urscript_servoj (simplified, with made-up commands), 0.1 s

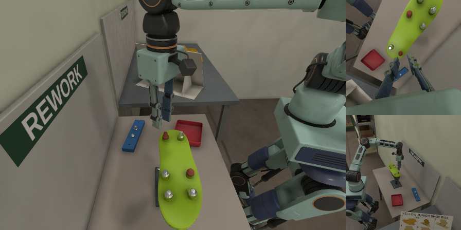R joints -79 57 -87 93 57 85 6, 473 241 289, 1 -1 -100, 32 95 0, 30. Torso joints 364. Base. Camera 345 608 576, 21 -78 -58, -96 -28 2
servoj([-1.3767, 0.9883, -1.5200, 1.6265, 0.9862, 1.4861, 0.1127])
rq_move(200)
set_torso([0.364])
set_base([0.000, 0.000, 0.0000])

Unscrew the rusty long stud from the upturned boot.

servoj([-1.3793, 1.0522, -1.5825, 1.6307, 1.0511, 1.5382, 0.5558])
set_torso([0.363])
